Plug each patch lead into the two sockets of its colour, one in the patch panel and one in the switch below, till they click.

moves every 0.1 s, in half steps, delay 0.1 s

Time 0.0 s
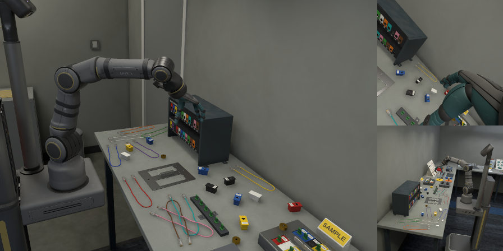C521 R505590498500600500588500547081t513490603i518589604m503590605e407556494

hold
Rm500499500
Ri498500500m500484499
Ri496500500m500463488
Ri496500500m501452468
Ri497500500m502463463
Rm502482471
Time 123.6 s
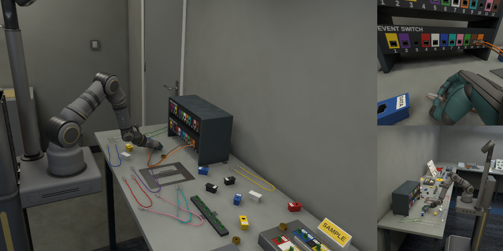C521 R465676615512573567598500482002t515527590i516547592m505537560e419574553

Rm500500497
hold
Rm500500497
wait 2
R502486497m500500498
R503468495501502498500
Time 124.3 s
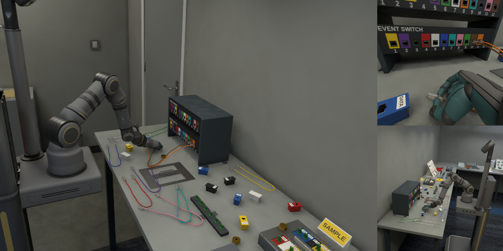C521 R465676615512573567598500482002t515528591i516547592m505537556e419574553

R513444485503512495500t502515492i503486491m500500498
R525430471507524493500t502510495i502490494m500501498
R543422452510540490500t501508496i501492495
R557420435513554485500
R571418418516568480500i502491495
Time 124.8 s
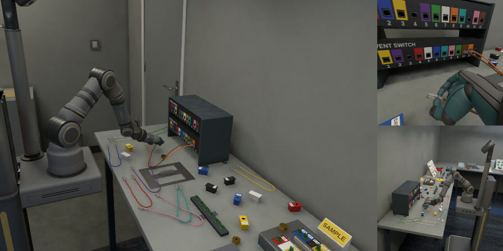C521 R470664610525570567595497468002t515528591i515547592m505538553e415566548

R579418409519578479500t501510495i502490494
R586418404520584478500t501512494i502488493
R588416403521586476500t501513493i502487492
R587420405520584475500t502515492i502486490
R585422408519580476500t502516491i502485489
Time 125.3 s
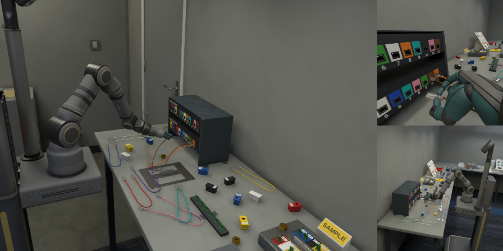C521 R487647592567554550563492423002t515528591i517547592m505538553e414564546

R580428415517576478500
R575434423518568481500
R558448440513554485500t502513493i503488492
R541464458510538490500t501508496i502492495
R521478476
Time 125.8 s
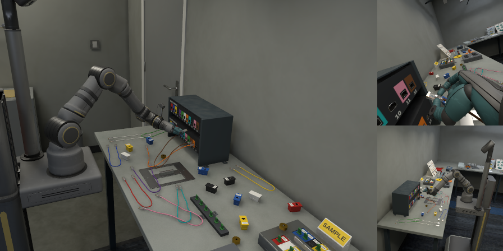C521 R503633575590539517520497402002t515528591i515547592m505538553e418567546

R511490488502510497500
hold
hold
hold
hold
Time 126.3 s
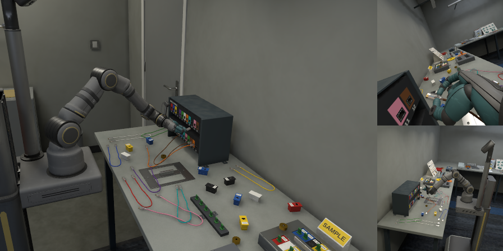C521 R505631573592537512513498401002t515528591i517547592m505538553e419567546

hold
hold
hold
R515498506499502497500
R531498514501504496500
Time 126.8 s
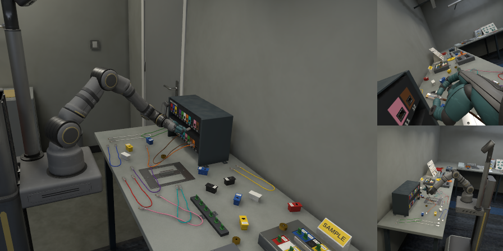C521 R505631573592537512513498401002t515528591i517547592m505538553e419567547

R542498519501504496500
R542500519501504496500
R533500515
R522498510
R513498506
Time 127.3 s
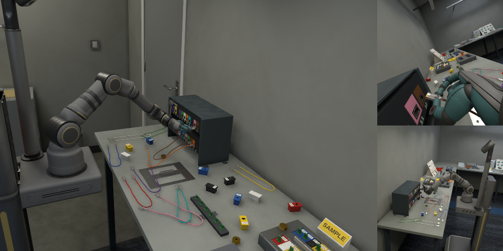C521 R512631577593535509511498401002t515528591i517547592m505538553e423574550

hold
R504500501498498511500
R503498499496496524500
R501494498493496539500
R499492497492498550500
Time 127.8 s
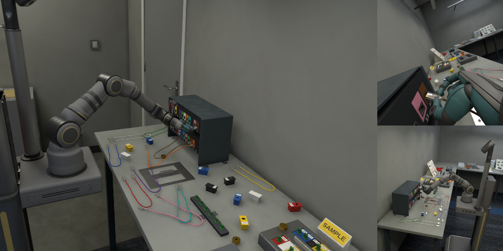C521 R513631577591541510512497401002t515528591i517547592m505538553e424573548

R501490498491498555500
R501488498491498555500
R503488499491498545500
R503488499493494534500
R503490499495488521500
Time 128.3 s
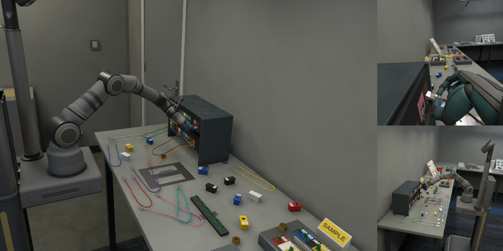C521 R512630577571570507514495401002t515528591i517547592m505538553e426571544

R504492501498480513500
R506494499499468504500t502509496i500491495
R508496496501458498500t502510495i501490493
R507498493502456494500t502512494i501489493
R506500492502462494500t502511495i502490494
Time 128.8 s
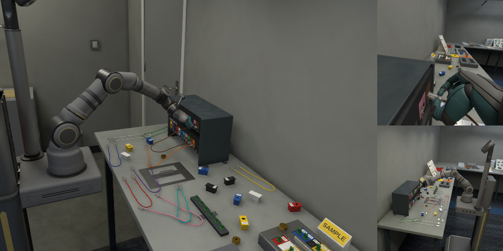C521 R513629578564575516530495405002t515527591i515547592m505538553e425567540

R505500493502474497500t502509496i502492495
R505500496t501508496i500491494
R504498501500500500500t501510495i499489492
R504500501500510500500t501509496i500490494
R504500501500512500500t502507497i500492495
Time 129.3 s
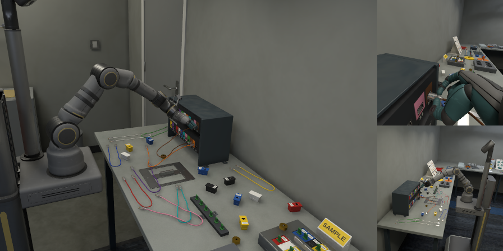C521 R514629577562573527545495411002t515528591i517547592m505538553e423563536

hold
R503496499t501509496i499490494
Rt502508496i500491494
R502498497i500492495
Rt502508497
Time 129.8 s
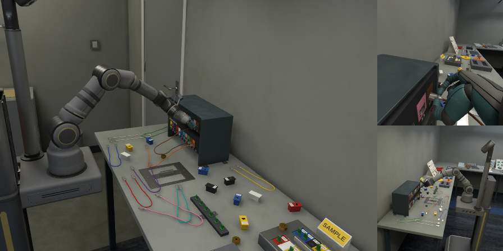C521 R514629577563573525541495409002t515527591i516547592m505538553e424564537

hold
Rt502509496
Rt502511495i502490494
Rt502512494i502489493
R501500498t502514492i503487491
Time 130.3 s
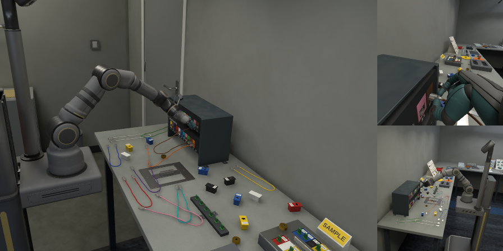C521 R514629577563573525541495409002t516527591i516547592m505538553e424564537

R502500501498500499500t502516492i502486490
R503500499497502498500t502516491i502485489
R504500498t502512494i502489493
Rt502511495i502490494
R504500498t502513494i502489493
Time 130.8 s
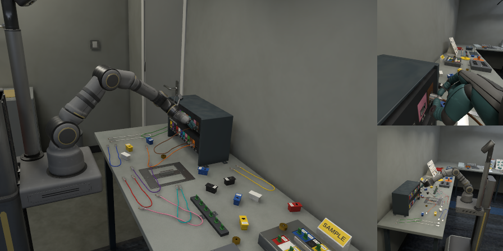C521 R514629577564573523540494409002t515527591i516547592m505538553e424564538

R504500501t502514492i502487491
R506498502t502516492i502486490
R509498504t502517491i502485489
R512500503
R511502502t502513493i502489492
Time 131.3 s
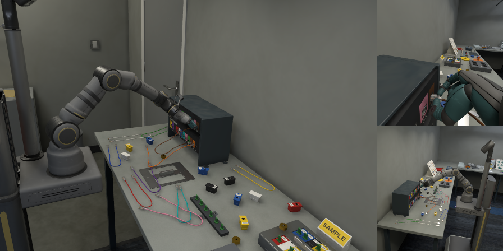C521 R515629578564573523540493409002t515527591i516547592m505538553e425565538

R511502502t502511495i502490494
Rt502513493i502489492
R511502502t502514493i502487491
Rt503516492i503486490
Rt503517491i503485489
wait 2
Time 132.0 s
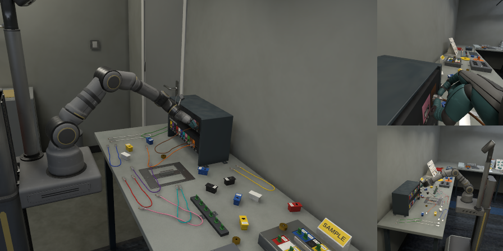C521 R516629578564573523540494409002t514527590i515547592m505538553e425566539

hold
R504502498
R498500496
R496500495
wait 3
R499500497
R502500497t503513493i503488492
Rt501505498i501496498
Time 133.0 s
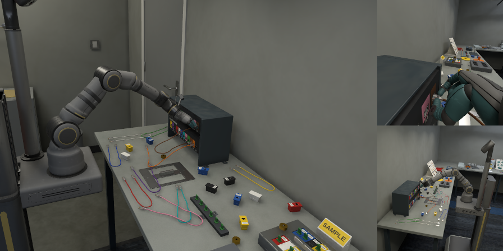C521 R516629578564573523540493409002t515527591i515547592m505538553e425565538

Rt500499500i500501500
Rt500498500
Rt500498500i500503500
Rt500498500i500503500
Rt500496500i499506500m500500502
Rt499496500m500499505
